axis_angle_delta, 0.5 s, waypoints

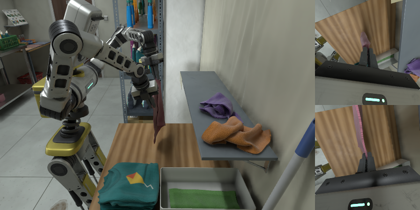R 412 -57 1122, 31 29 -90, 95 -8 30, 3. L 427 133 1191, 23 -14 -96, 82 -51 27, 4. Base. Camera 462 -931 1559, -3 89 -45, 100 3 -1

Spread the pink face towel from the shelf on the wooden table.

right position: 1.6 -2.1 1.5; rotation: -0.99 -0.10 -0.07 11.0; gripper: 0.0
left position: 0.7 -0.8 -2.6; rotation: -0.34 0.08 0.94 9.6; gripper: 0.2
base: 0.0 0.0 0.0
